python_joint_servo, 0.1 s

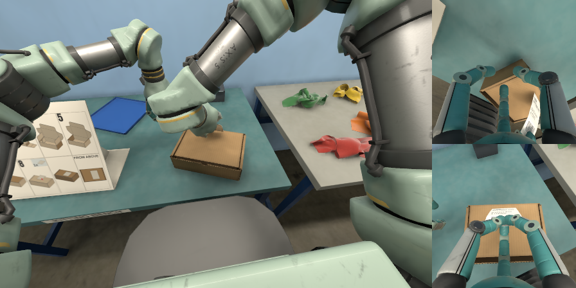R joints 134 1 -120 123 -125 93 51, 473 -42 182, 65 -28 -71, -66 -66 -35, 0, tips 0 -5 147, 6 4 146, -8 5 146. L joints 104 22 -94 80 -115 114 -1, 559 107 149, 0 0 -100, 94 -35 0, 37, tips 0 27 147, 23 -13 146, -22 -13 146. Torso joints 256. Base. Head -8 48. Camera 104 -10 489, 66 -10 -75, -14 -99 0
right.servo_j([2.338, 0.019, -2.093, 2.140, -2.182, 1.627, 0.884])
right.gripper.move(0.000)
right.move_thumb(0.000, -0.005, 0.147)
right.move_index(0.006, 0.004, 0.146)
right.move_middle(-0.008, 0.005, 0.146)
left.servo_j([1.820, 0.381, -1.645, 1.388, -2.012, 1.995, -0.016])
left.gripper.move(0.037)
left.move_thumb(0.000, 0.027, 0.147)
left.move_index(0.023, -0.013, 0.146)
left.move_middle(-0.022, -0.013, 0.146)
torso.move(0.256)
base.move(0.000, 0.000, 0.000)
head.move(-0.144, 0.838)

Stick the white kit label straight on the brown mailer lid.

right.servo_j([2.318, 0.002, -2.100, 2.154, -2.204, 1.632, 0.922])
right.move_thumb(0.000, 0.003, 0.143)
right.move_index(-0.003, -0.002, 0.141)
right.move_middle(0.000, 0.000, 0.141)
left.move_thumb(0.000, 0.027, 0.146)
left.move_index(0.022, -0.013, 0.147)
left.move_middle(-0.023, -0.013, 0.146)
